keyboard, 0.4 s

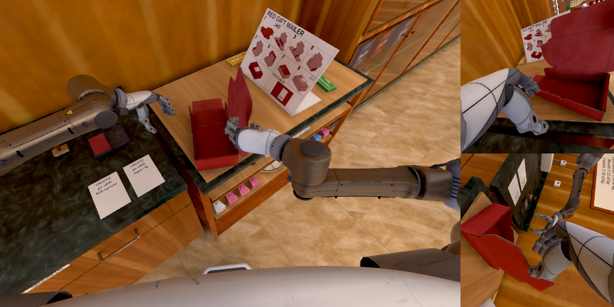R 43 475 410, -10 39 92, -99 -6 -9, 35, tips 14 25 134, 25 76 136, 6 76 135, -11 77 131. L -233 536 491, 27 96 -4, -47 9 -88, 69, tips 12 -8 134, 25 -93 135, 7 -94 135, -11 -94 131. Base. Head -6 56. Camera 712, 0 83 56, 100 0 0

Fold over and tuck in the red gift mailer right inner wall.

R> a27 f2 s31 k11 e17 j10 L> a1 f1 w1
